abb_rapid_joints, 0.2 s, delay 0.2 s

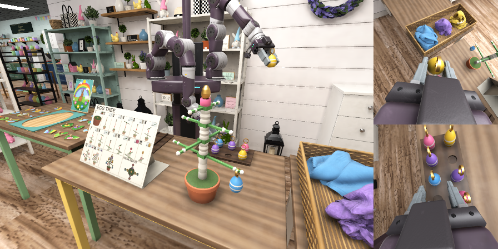R joints -47 41 54 85 -20 -40 0, 317 160 848, 25 59 -77, 93 -38 0, 56. L joints 48 -5 -6 145 -92 -17 76, 352 412 1225, 68 30 -67, 41 -91 1, 40. Torso joints 795. Base. Camera 1261 77 1269, -93 -6 -36, -6 100 -1
T_ROB_R: MoveAbsJ [-46.9,41.4,53.5,85.2,-20.5,-40.2,-0.5], vmax, fine, tool0;
T_ROB_R: g_MoveTo 56.4;
T_ROB_L: MoveAbsJ [47.7,-4.7,-6.3,145.1,-92.1,-17.4,76.0], vmax, fine, tool0;
T_ROB_L: g_MoveTo 39.6;
Set_torso [795.3];
Set_base [0.0,0.0,0.0];

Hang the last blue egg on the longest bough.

T_ROB_R: MoveAbsJ [-47.7,43.8,52.9,82.9,-19.9,-39.7,-0.2], vmax, fine, tool0;
T_ROB_L: MoveAbsJ [47.8,-4.6,-6.3,145.0,-92.2,-17.5,76.0], vmax, fine, tool0;
T_ROB_L: g_MoveTo 30.3;
